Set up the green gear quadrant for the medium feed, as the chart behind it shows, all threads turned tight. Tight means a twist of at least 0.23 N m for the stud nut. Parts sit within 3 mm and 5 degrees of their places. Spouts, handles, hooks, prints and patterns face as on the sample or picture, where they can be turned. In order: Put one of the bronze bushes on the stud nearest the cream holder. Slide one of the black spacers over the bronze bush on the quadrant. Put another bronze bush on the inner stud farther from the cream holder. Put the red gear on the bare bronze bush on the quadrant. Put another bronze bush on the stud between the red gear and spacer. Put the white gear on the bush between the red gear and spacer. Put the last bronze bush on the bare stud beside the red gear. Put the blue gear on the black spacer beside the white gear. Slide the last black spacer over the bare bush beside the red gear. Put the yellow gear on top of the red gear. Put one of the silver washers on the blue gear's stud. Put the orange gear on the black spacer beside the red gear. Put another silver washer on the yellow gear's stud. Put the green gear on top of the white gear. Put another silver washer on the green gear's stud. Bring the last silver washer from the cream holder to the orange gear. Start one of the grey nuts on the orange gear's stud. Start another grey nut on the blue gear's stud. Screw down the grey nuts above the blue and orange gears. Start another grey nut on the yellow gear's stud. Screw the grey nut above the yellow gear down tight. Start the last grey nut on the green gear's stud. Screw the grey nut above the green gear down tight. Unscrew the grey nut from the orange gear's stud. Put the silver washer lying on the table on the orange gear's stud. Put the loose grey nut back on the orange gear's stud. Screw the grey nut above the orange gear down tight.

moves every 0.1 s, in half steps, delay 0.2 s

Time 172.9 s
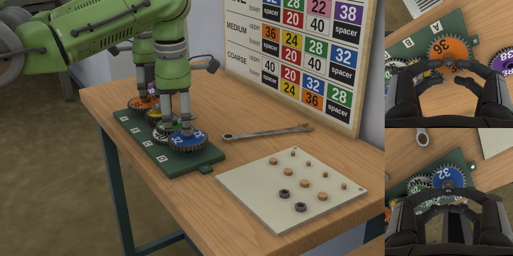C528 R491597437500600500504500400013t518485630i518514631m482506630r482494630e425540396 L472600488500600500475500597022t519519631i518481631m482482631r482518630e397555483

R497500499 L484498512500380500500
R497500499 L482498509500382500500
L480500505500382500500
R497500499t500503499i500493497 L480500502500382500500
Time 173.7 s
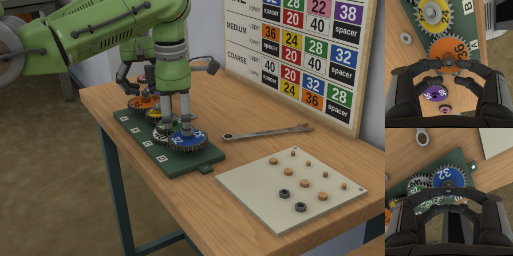C528 R491597437500600500504500400013t518485631i518514631m482506630r482494630e425540396 L467600491500600500405500470022t519519631i518481630m482482631r482518630e393560483

L497500499
hold
Lt500497500i500503500m500503500r500498500
R499500498 L497500499500504500500t500494500i500505500m500505500r500495500
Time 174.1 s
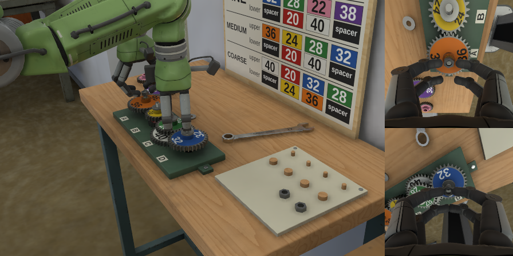C528 R491597437500600500504500400012t518485631i518514631m482506630r482494630e425540396 L466600491500600500411500455022t519519631i518481630m482482631r482518630e393560483

R501502497 L500500500500508500500
L500498500500516500500i500505500m500505500r500495500
R500504500 L503498501502528499500t500502500i500499500m500504500r500495500
R498506501 L505500501502550499500t500498498i500506497m500505498r500496498
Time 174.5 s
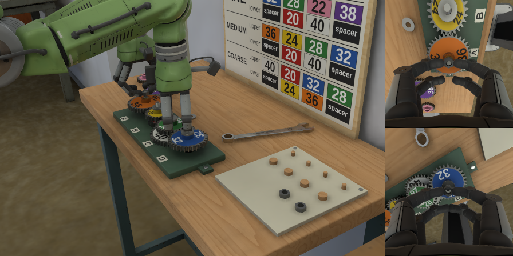C528 R491598436500600500504500400012t518485631i518514631m482506630r482494630e425540396 L466600491500600500408500460014t519515631i518484631m482487631r482514630e393560483

R497508499 L510500501500572500500t500491493i500515490m500513491r500488492
R497506499 L513500499500598500500t500485490i500523484m500520485r500481486
R500506500 L515498498500614500500i500523485
R498504501500504500500 L515496493500624500500t499485491i500523486m500515491r500485491
